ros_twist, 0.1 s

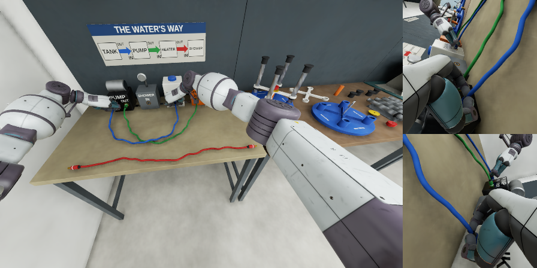R 967 232 41, 55 17 -82, -29 96 0, 0, tips 25 40 133, 28 64 134, 9 54 90. L 888 592 42, 58 -3 -81, -14 98 -14, 0, tips 26 -46 131, 28 -68 132, 9 -55 81. Base. Camera 228 5 534, 70 5 -71, 7 -100 0

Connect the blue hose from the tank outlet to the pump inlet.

right_twist: {linear: {x: 0.032, y: 0.002, z: 0.008}, angular: {x: 0.00, y: 0.00, z: 0.14}}
right_gripper: {position: 0.000}
right_thumb: {thumb_x: 0.000, thumb_y: 0.000, thumb_z: 0.000}
right_index: {index_x: 0.000, index_y: 0.000, index_z: 0.000}
right_middle: {middle_x: 0.000, middle_y: 0.000, middle_z: -0.019}
left_twist: {linear: {x: 0.031, y: 0.005, z: 0.001}, angular: {x: 0.00, y: 0.00, z: -0.13}}
left_gripper: {position: 0.000}
left_thumb: {thumb_x: 0.000, thumb_y: 0.000, thumb_z: 0.000}
left_index: {index_x: 0.000, index_y: 0.000, index_z: 0.000}
left_middle: {middle_x: 0.000, middle_y: 0.000, middle_z: 0.000}
cmd_vel: {linear: {x: 0.000, y: 0.000}, angular: {z: 0.00}}
